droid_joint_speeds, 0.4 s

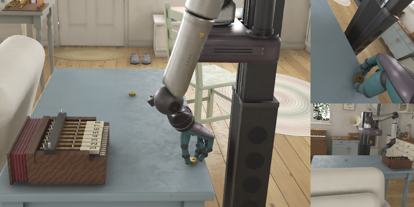R joints -82 75 -18 106 -125 -49 -17, 123 232 799, 0 0 -100, -82 -58 0, 25, tips 15 26 125, 24 66 126, 6 68 125, -10 40 66, -21 39 59. Torso joints 836. Base. Camera 296 1425 1431, -5 -93 -36, -100 4 2

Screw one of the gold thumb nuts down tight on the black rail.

[0.00, -0.02, -0.01, 0.01, -0.01, 0.00, 0.00, 0.94, 0.001, 0.019, -0.003, -0.001, -0.014, -0.004, 0.000, -0.013, -0.005, 0.000, 0.000, -0.009, 0.002, -0.001, -0.009, 0.000, 0.000, 0.000, 0.000]
